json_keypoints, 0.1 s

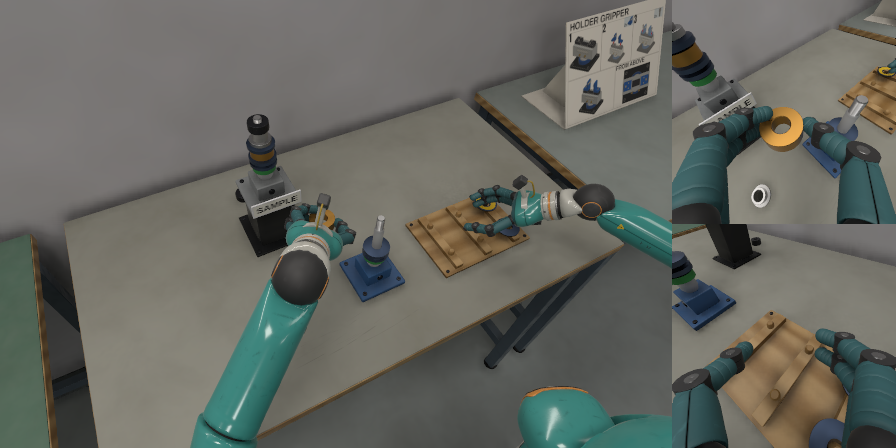R 571 -260 86, 64 54 -55, 65 -76 0, 67, tips 0 -43 145, 12 41 146, -12 42 147. L 606 107 222, 70 -49 -52, -64 -75 -16, 36, tips 0 28 145, 12 -20 145, -12 -31 147. Base. Camera 168 324 824, 54 -30 -78, -46 -89 3
{"right": {"points": [494.3, -324.8, 151.7, 542.9, -226.8, 85.9, 599.3, -293.5, 86.2], "thumb": [0.0, -42.6, 145.2], "index": [11.5, 41.5, 146.2], "middle": [-11.5, 42.1, 146.7]}, "left": {"points": [522.6, 165.4, 285.0, 588.4, 85.8, 217.7, 624.5, 127.5, 226.9], "thumb": [0.0, 27.6, 145.3], "index": [11.5, -19.7, 144.8], "middle": [-11.5, -31.0, 147.2]}, "base": [0.0, 0.0, 0.000]}

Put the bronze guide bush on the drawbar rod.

{"right": {"points": [494.2, -324.9, 151.8, 542.6, -226.7, 86.0, 599.3, -293.7, 86.3], "thumb": [0.0, -42.8, 145.2], "index": [11.5, 41.8, 146.2], "middle": [-11.5, 42.0, 145.9]}, "left": {"points": [508.7, 126.3, 302.6, 573.8, 47.4, 236.5, 602.6, 76.3, 243.2], "thumb": [0.0, 18.0, 142.9], "index": [11.5, -19.5, 144.8], "middle": [-11.5, -16.3, 144.2]}, "base": [0.2, 0.1, 0.000]}
